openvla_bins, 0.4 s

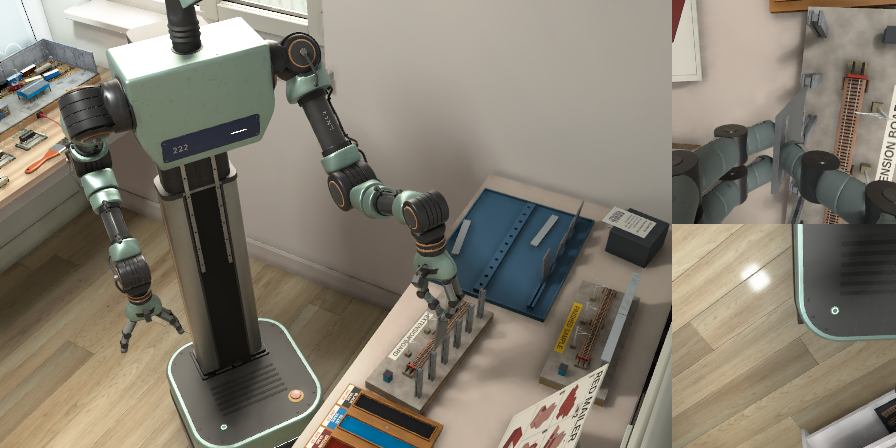R -480 296 1974, 4 77 64, 88 -32 34, 126, tips 0 -75 146, 12 74 147, -12 74 147. L 220 181 1574, 20 88 44, -79 -12 60, 0, tips 0 5 144, 12 -11 147, -12 -11 148. Base. Camera 2139, -4 -77 -64

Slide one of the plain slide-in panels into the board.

128 128 128 128 128 128 255 128 128 128 128 128 128 128 128 128 128 133 131 132 129 125 0 128 128 128 128 128 128 128 128 128 128 128 128
